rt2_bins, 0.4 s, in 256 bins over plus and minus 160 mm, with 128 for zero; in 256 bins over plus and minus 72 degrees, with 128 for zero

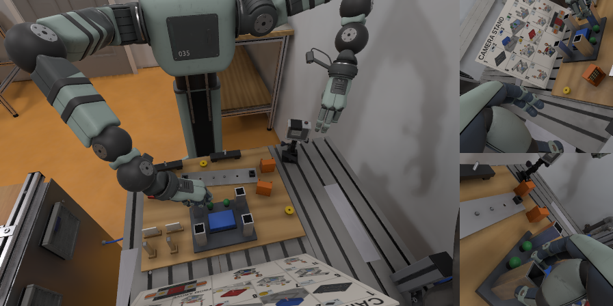R 526 -68 89, -2 2 -100, 0 100 2, 24, tips 12 21 104, 20 58 106, 5 58 105, -8 36 47. L 434 294 225, 0 1 -100, -86 50 0, 44, tips 12 -11 104, 20 -68 105, 5 -68 105, -8 -34 56. Base. Camera 844 -40 635, -65 13 -75, 20 98 0

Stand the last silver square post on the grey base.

0 128 128 128 128 128 128 165 128 126 128 128 130 128 128 130 128 128 128 128 128 128 128 128 128 128 114 128 128 128 128 128 128 128 128 128 128 128 128 128 128 128
